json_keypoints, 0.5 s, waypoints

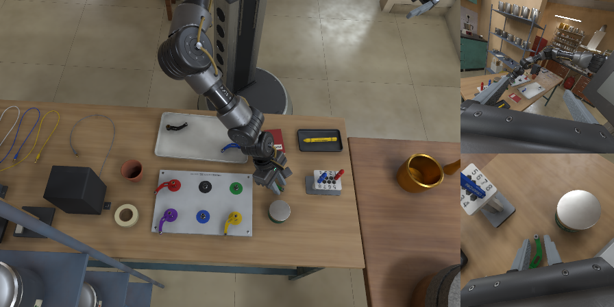R 628 -410 17, 48 18 -86, 34 -94 -1, 27. L 465 67 392, -9 -99 -7, -99 8 13, 110. Camera 802 -781 987, -33 29 -90, 59 81 4
{"right": {"points": [570.4, -431.5, 119.8, 619.4, -387.4, 16.8, 635.7, -432.0, 16.4]}, "left": {"points": [474.7, 186.6, 400.4, 400.3, 72.2, 400.7, 528.7, 62.4, 383.3]}}

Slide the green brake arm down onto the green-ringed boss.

{"right": {"points": [571.1, -431.7, 119.1, 624.7, -400.0, 16.0, 632.1, -420.2, 15.9]}, "left": {"points": [474.6, 186.5, 400.4, 400.2, 72.2, 400.7, 528.6, 62.4, 383.3]}}
